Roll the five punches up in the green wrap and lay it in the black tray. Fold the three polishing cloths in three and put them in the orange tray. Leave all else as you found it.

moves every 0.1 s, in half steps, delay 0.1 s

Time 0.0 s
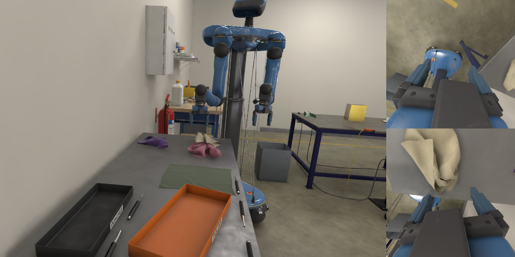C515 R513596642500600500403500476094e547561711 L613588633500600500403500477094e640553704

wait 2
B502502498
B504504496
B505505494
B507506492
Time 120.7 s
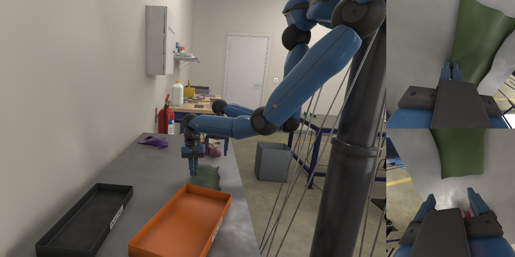C515 R531605533500600500400500508080e610557522 L505616497510599500599490492008e559542447

hold
hold
R499500496501500499460 L503494497499500501518
R500502489501500499460 L504480496
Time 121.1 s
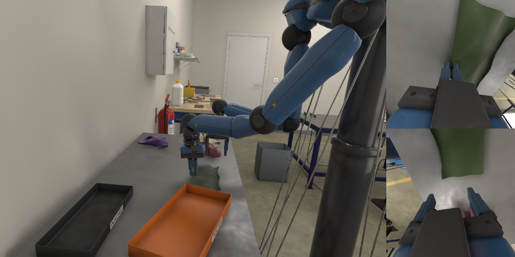C515 R531605532500600500400500508080e610557522 L505616497511599499599489492008e559542447

R500502483500500500460 L503468494500500503500
R501504479 L505464491500500506500
R502504477 L511474488
R502502474500498500460 L518486484499500504500
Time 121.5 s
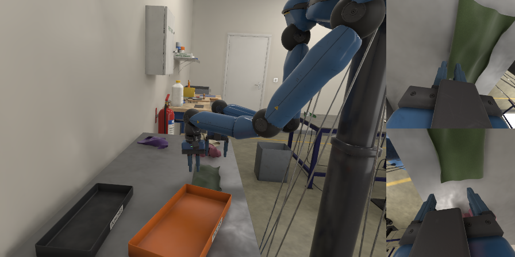C515 R531606529500600500400500508070e610557522 L506611496509600499599491492026e562544445

R499502472500498500470 L525494477500500506500
R499504469 L531496471
R501506467 L533496468501500504500
R502506469 L538496467500500506500
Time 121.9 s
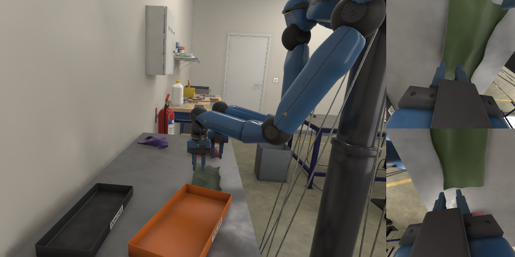C515 R531606523500600501400500508026e610557523 L511608491505600499600495492026e569549440

R502506472 L540498467
R501508473 L542500468500500503500
R499514475 L545510468500500503500
R500520477 L549520469500500503500
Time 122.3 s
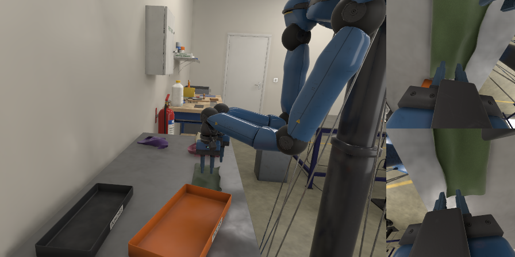C515 R532608517500600501400500508026e611557523 L519608484502600500600498492026e578554432

R501520482 L545524474
R501516487 L536522479499500501500
R501510493 L520512488
hold
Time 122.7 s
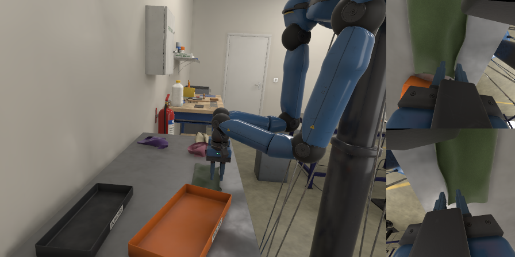C515 R532612513500600501400500508026e610557523 L529612478500600500600500492026e587556424

R500500500
hold
R500500500 L500500500
R500504500 L501504499
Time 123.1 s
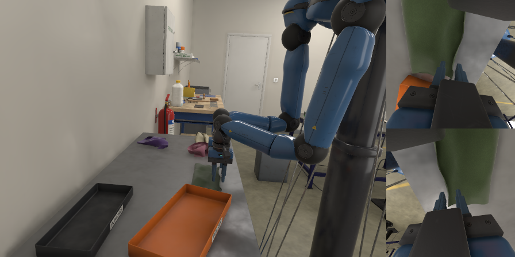C515 R532613512500600501400500508026e610557523 L529613478500600499600500492026e588556424

R501508499 L503508500
R501514499500502500500 L503514500
R503518500 L503518500500502500500
R501520501 L503520500
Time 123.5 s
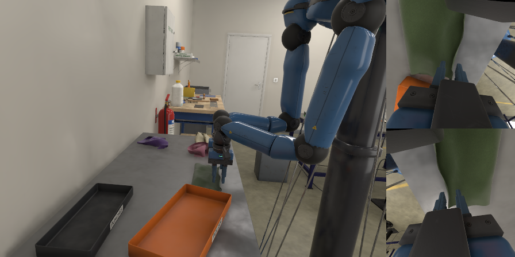C515 R532614512500600501400500508026e611557523 L530615477500600499600500492026e588556424

R501520501499500501500 L504520501
R501514499 L503516500
R501510499 L503510500503500500500
hold
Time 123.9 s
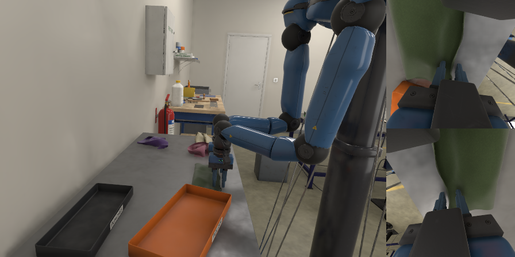C515 R532619512500600500400500508026e611557524 L530619478500600499600500491026e589557423

R500502500 L500500500500500500500
R500500500
hold
L500500500
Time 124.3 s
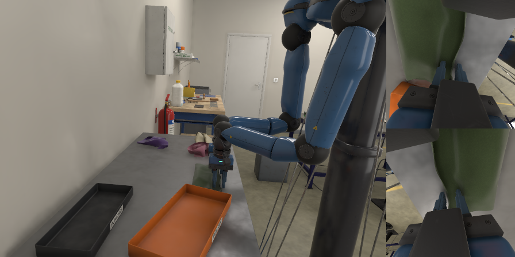C515 R532619512500600500400500508026e611557524 L530619478500600500600500491026e589557423

hold
R500502500 L500502500
R500504500 L500504500
R500504500 L500506500
R500506500
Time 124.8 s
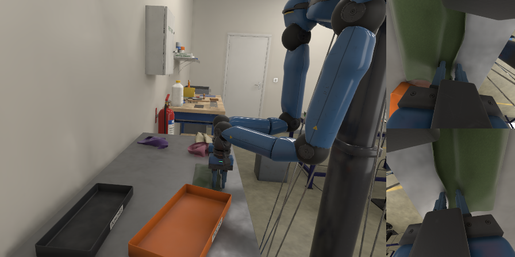C515 R532620512500600500400500508026e611557524 L530620478500600500600500491026e589556423

hold
R500504500499500499496 L500506500500500500496
L499506499
R497504500499500499493 L497504500500500497492
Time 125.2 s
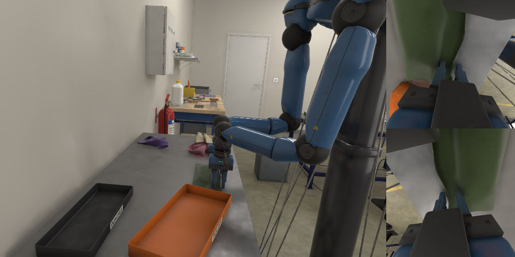C515 R532620512499600500400499509026e611557524 L530620478499600500600501491026e589557423

R496504501 L497504500
R496504501501500499495 L496504499499500499489
hold
R497504500500500500496 L497506500500500500495
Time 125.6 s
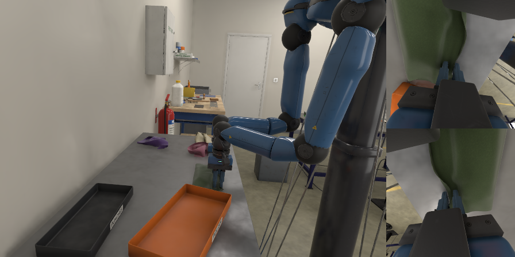C515 R531620512500600500400500509014e610557523 L529620478500600500600500491015e588556424

R496506501 L496506499
R496504501499500499497 L496504499500500500497
R496504501
R496506501501500499497 L496506499
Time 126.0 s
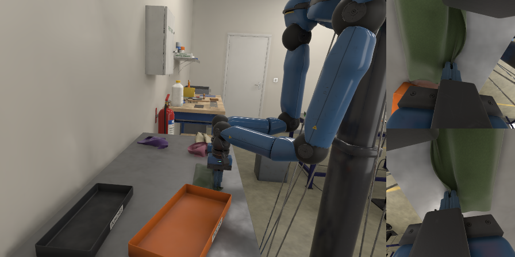C515 R531620512500600499400500509005e610557523 L529620478499600501600501491004e588556424

R497506500 L494506500
R497504500 L496504499499500499495
R496504501 L496504499
R494504500
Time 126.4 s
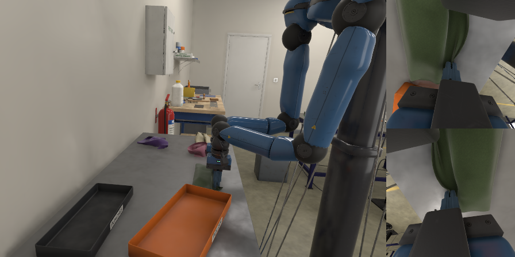C515 R530620512500600500400500508002e609557523 L528620478499600500600501491002e587556424

R497506500 L497506500
hold
L499504499
hold
R500504500
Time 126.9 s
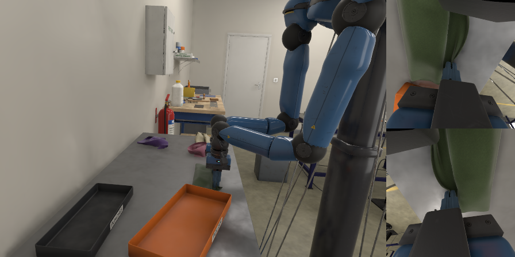C515 R529620512500600500400500508002e608557523 L528620478499600500600501491002e587556425

L499506499
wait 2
R499494501499500501500 L499494499500500500500
R496482501 L496482499
R493466502500500503500 L491468497500500503500
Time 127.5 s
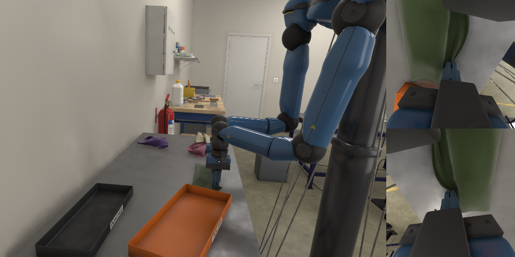C515 R529618512499600499400499508002e609557523 L527619478499600500600501491002e587556425

R493458502500500506500 L489458497500500506500
R490458502502500507500 L487456499500500506500
R484460502502500507500 L483458500500500506500
R476460502502500507500 L476460502500500508500
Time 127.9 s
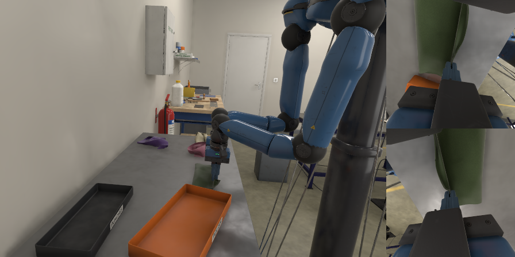C515 R527610513495600500400495508002e609557523 L525610478496600501600504491002e587556425

R472460503500500508500 L470462502500500511500
R468462505502500510500 L468464502500500511500
R466466503502500510500 L468466502500500508500
R463472504502500510500 L463470501499500510500
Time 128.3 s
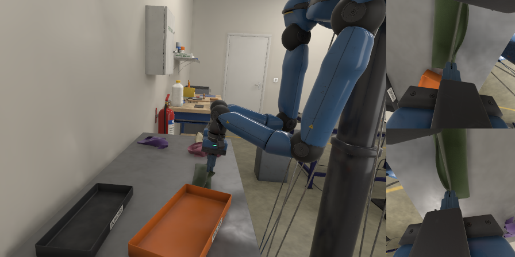C515 R521602513489599500401489508002e606557523 L519602478489599502599511491002e585556426

R456474505502500513500 L456474502500500511500
R453478505502502513500 L453478502502498513500
R453480505500502511500 L453480502500498511500
R460484504500500508500 L462484502500500508500
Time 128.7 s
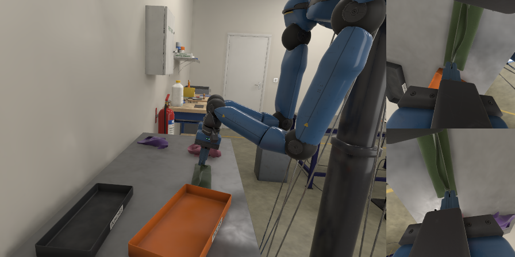C515 R511596514480598501402480509002e599557522 L509596479480598502598520492002e580555429

R472488503502500507500 L473490502500500506500
R487494502 L486496500499500504500
hold
hold
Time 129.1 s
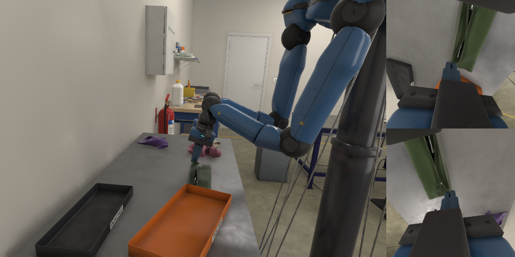C515 R506594515476597501403476509002e597557522 L504594480477597502597523492002e578554430

hold
hold
hold
hold
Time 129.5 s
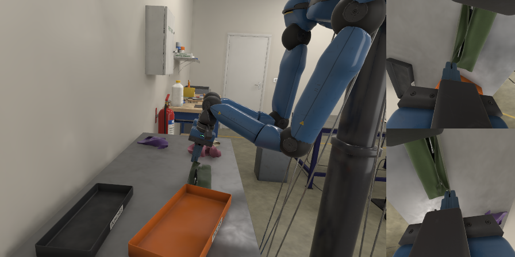C515 R506594515476597501403476509002e597557522 L504594480477597502597523492002e579554430

hold
hold
hold
hold
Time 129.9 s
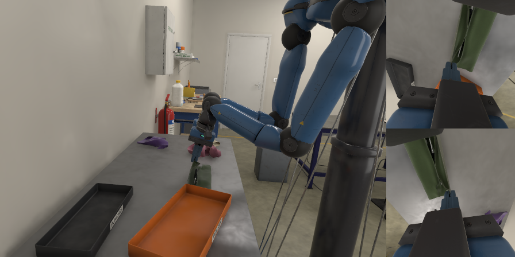C515 R506594515476597501403476509002e597557522 L504594480477597502597523492002e579554430

R500498500 L501496499
R501494501 L503492500501500501500
R503490500501500501500 L503490500500500503500
R504486501 L504486499500500503500
R506482500501500504500 L507482498500500503500
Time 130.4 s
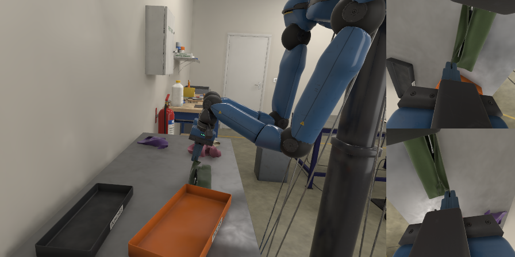C515 R506593515476597502403476509002e597557522 L504593480476597502597524492002e579554430

R506482500 L507480498500500503500
R506484500501500504500 L506482500499500504500
R506484500 L506484500500500506500
R508486500501500504500 L508486500
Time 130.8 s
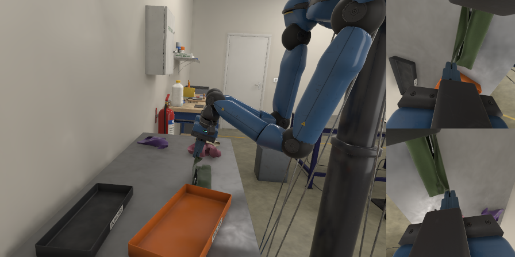C515 R507589514473596502404473508002e599557522 L505589480473596503596527492002e580554429

R510486498500500506500 L510484498500500506500
R511484500500500506500 L511484497500500506500
R513484498500498506500 L513484498500500506500
R513486498500500506500 L513486498500500506500
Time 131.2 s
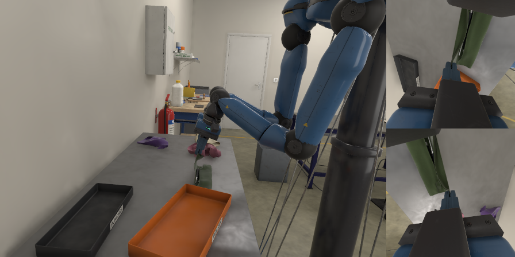C515 R509586514470595502405470508002e602557522 L507586479470595503595530492002e582555428

R511488500500500506500 L513488498500500506500
R510490501501500504500 L510490498
R507494501 L506494500500500503500
R503496500501500501500
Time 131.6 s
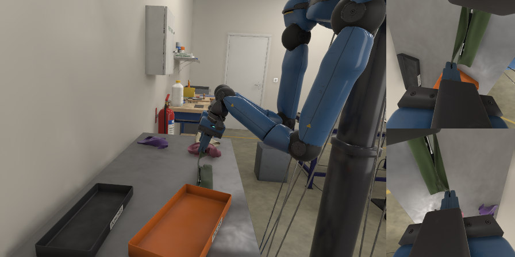C515 R512583514467594502406466508002e605557523 L510583479467594503594533492002e585556427

L501498499
R500500500
hold
hold
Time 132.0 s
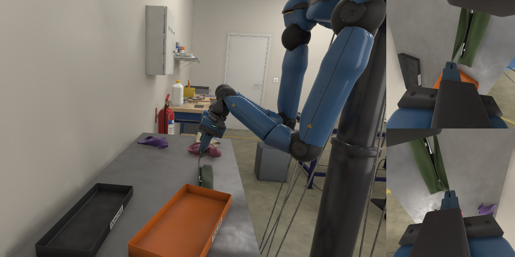C515 R512583514466594503406466507002e606557523 L510583479466594504594534492002e585556426

hold
hold
R503498500 L503498500499500501500
R506496500500500503500 L504496499
R508494500 L508494500500500503500
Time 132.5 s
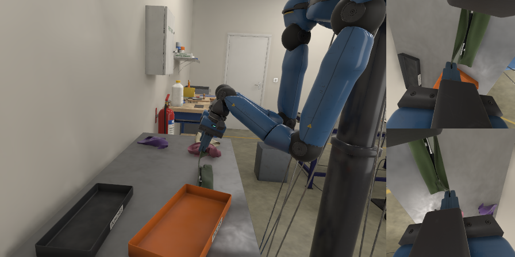C515 R513583514466594503406466507002e607557523 L511583479466594503594535492002e585556426

R513494501500500503500 L511494500
R514492500501500504500 L513492498500500506500
R516492498500502506500 L514490497
R516492498 L513492498499498504500
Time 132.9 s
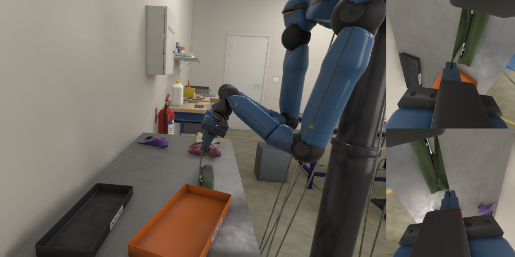C515 R515582514464593503407464507002e609557523 L512581479464593503593537492002e587556425

R513492498500500503500 L511494500
R508494500 L508494500500500503500
R506496500500500503500 L506496500
L504498499
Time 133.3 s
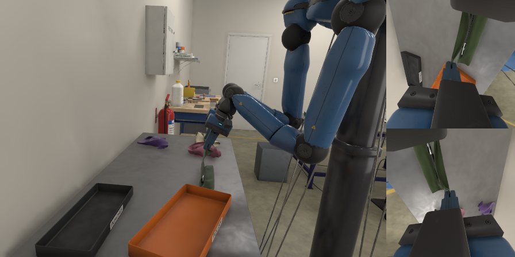C515 R518580514462592503408462508002e613557524 L515580479461592503592539492002e589557424

R503498500
hold
hold
hold
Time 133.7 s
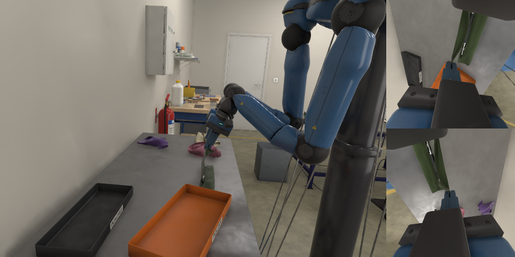C515 R518580513461592503408461508002e614557524 L515580479461592503592539492002e589557424

hold
R503500500 L503498500
R506500500 L507498498
R513498498 L513500498
R518498498 L518500498
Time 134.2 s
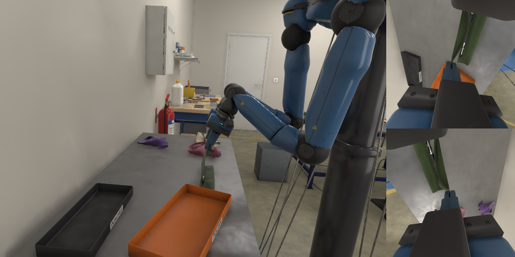C515 R519580513461592503408461508002e615557524 L517580479461592503592539492002e590557423

R523498500501500499500 L523498497
R525498499 L524498498
R527500498 L525498497
R527500498 L525500497499500499500
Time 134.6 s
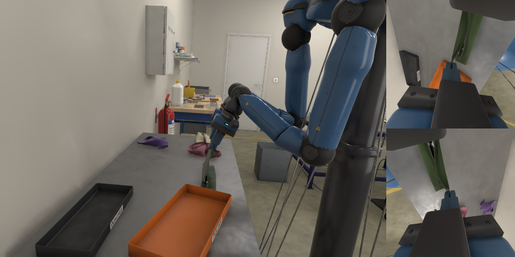C515 R524580513462592503408461508002e618556525 L521580478461592503592539492002e592557422

R524498498501500499500 L524500498
R524500498 L524500498
R524502498500500497500 L524502498500500497500
R524504498 L524504498
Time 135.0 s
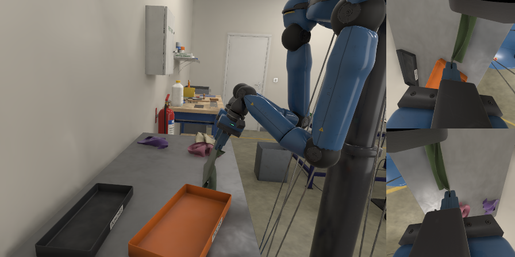C515 R529580512463593504408462508002e623555527 L526580478462592503592538492002e594557419

R525506499499500496500 L525506497500500494500
R527510498500500494500 L528508497500500494500
R527512498500500494500 L527512498500500494500
R525512499500500494500 L525514497500500494500
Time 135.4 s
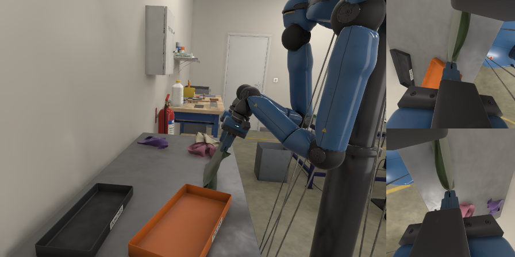C515 R536582512466594503406466508002e628554529 L533582477466594503594534492002e597557416

R524512498500500494500 L524512498500500494500
R521510498500500494500 L521510498500500494500
R514508500 L516508498499500496500
R508506500500500497500 L508504500
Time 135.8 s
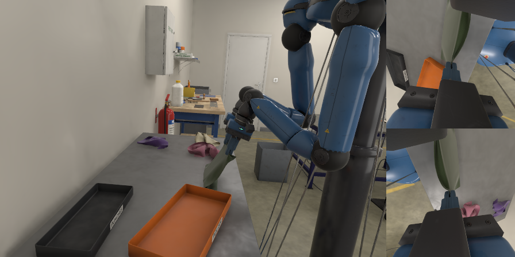C515 R540584512470595503405470508002e631553530 L537585477470595502595530492002e598557415

R506502500 L503502500
hold
hold
hold
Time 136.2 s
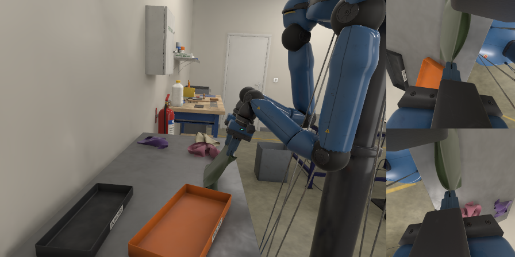C515 R541585512471596503405470508002e631553530 L538585477470595502595530492002e598557414

hold
hold
L503498500
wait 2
R500500500
hold
R501500501
R506506500 L504504499500500497500
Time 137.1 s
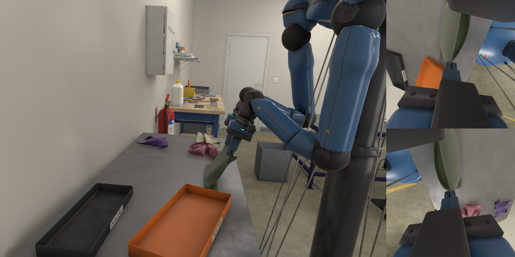C515 R541585512471596503405470508002e631553530 L538585477470595502595530492002e598557414

R511512500500500497500 L513512498
R521520498500500494500 L521520498499500496500
R530528498500500494500 L528528497500500494500
R532534498500500494500 L531534497500500492500
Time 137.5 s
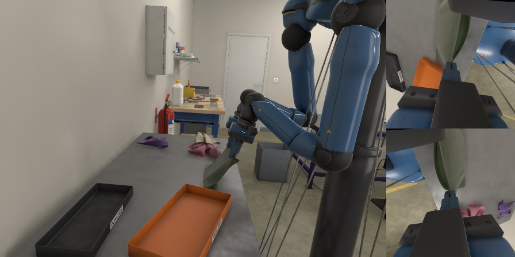C515 R545589511474596503404473508002e635552532 L542589477473596502596527492002e600557412

R532538498498500493500 L531538497500500492500
R530540498498500493500 L530540498500500492500
R524538498498500493500 L525540497500500492500
R521540498500500492500 L520540497500500492500
